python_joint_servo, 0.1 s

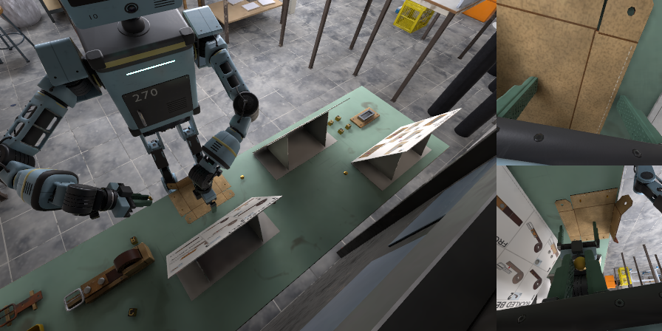R joints 70 56 -60 102 106 -71 -63, 453 -202 1015, -2 65 -76, -99 -13 -9, 17. L joints 85 6 -106 73 80 -69 -14, 455 1 814, -2 -1 -100, 100 10 -2, 109. Torso joints 500. Base. Camera 932 -102 1795, -46 30 -83, 50 86 3
right.servo_j([1.228, 0.978, -1.046, 1.777, 1.853, -1.246, -1.097])
right.gripper.move(0.017)
left.servo_j([1.487, 0.112, -1.847, 1.268, 1.392, -1.200, -0.246])
left.gripper.move(0.109)
torso.move(0.500)
base.move(0.000, 0.000, 0.000)

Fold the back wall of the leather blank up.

right.servo_j([1.227, 0.976, -1.046, 1.773, 1.854, -1.246, -1.099])
right.gripper.move(0.000)
left.servo_j([1.475, 0.106, -1.848, 1.251, 1.390, -1.193, -0.256])
